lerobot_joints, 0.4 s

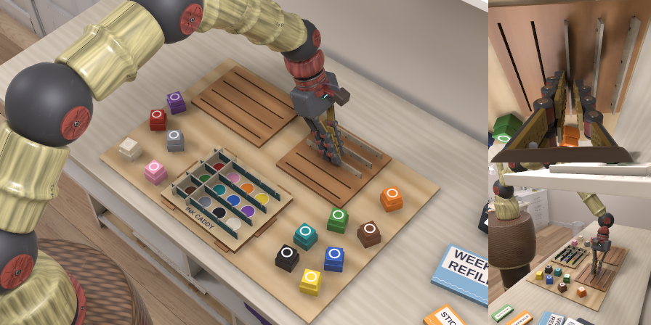R joints 29 46 28 64 -28 46 -66, 592 -421 868, -18 -29 -94, 84 -54 1, 10. Torso joints 309. Base. Camera -449 -526 2109, 61 18 -77, 20 -98 -7
{"j1.pos": 29.3, "j2.pos": 46.0, "j3.pos": 28.4, "j4.pos": 64.0, "j5.pos": -28.2, "j6.pos": 45.7, "j7.pos": -66.1, "grip.pos": 8, "t1.pos": 308.5, "forward.pos": 0.0, "left.pos": 0.0, "turn_left.pos": 0.0}

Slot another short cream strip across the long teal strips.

{"j1.pos": 29.2, "j2.pos": 46.4, "j3.pos": 28.3, "j4.pos": 63.7, "j5.pos": -28.1, "j6.pos": 45.8, "j7.pos": -66.2, "grip.pos": 0, "t1.pos": 308.6, "forward.pos": 0.0, "left.pos": 0.0, "turn_left.pos": 0.0}
